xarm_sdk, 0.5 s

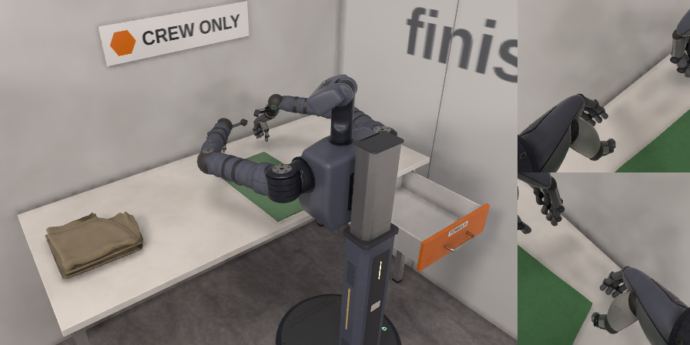R 719 -133 898, -7 -1 -100, 99 10 -7, 43, tips 14 18 124, 21 76 125, 4 76 125, -13 76 122, -28 78 109. L 762 70 899, 20 -11 -97, -97 14 -21, 39, tips 15 -20 124, 22 -74 125, 4 -74 125, -13 -74 122, -28 -76 109. Base. Camera -920 953 1877, 72 -46 -51, -56 -83 -4
right.set_servo_cartesian([718.8, -132.5, 897.8, -175.9, 0.0, 95.7])
right.set_gripper_position(380)
right.move_thumb(14.5, 18.0, 124.4)
right.move_index(21.2, 76.0, 125.4)
right.move_middle(4.0, 75.9, 125.3)
right.move_ring(-12.5, 76.2, 122.0)
right.move_little(-28.0, 78.2, 109.2)
left.set_servo_cartesian([762.0, 70.1, 898.9, -167.5, -4.5, -99.5])
left.set_gripper_position(347)
left.move_thumb(14.8, -19.8, 124.4)
left.move_index(21.5, -73.7, 125.3)
left.move_middle(4.0, -74.3, 125.3)
left.move_ring(-12.9, -74.2, 121.6)
left.move_little(-27.8, -76.1, 109.4)
base.move(0.0, 0.0, 0.0)

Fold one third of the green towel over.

right.set_servo_cartesian([718.6, -132.7, 897.2, -175.9, 0.1, 95.7])
right.set_gripper_position(379)
right.move_thumb(14.7, 18.3, 124.4)
right.move_index(21.2, 76.1, 125.4)
right.move_middle(4.0, 75.1, 125.2)
right.move_ring(-12.5, 75.5, 122.0)
right.move_little(-27.9, 78.4, 109.2)
left.set_servo_cartesian([723.8, 104.0, 888.5, -181.6, -0.2, -90.9])
left.set_gripper_position(348)
left.move_thumb(15.1, -20.2, 124.4)
left.move_middle(4.0, -74.6, 125.3)
left.move_little(-27.8, -75.9, 109.4)
base.move(0.1, 0.0, 0.0)
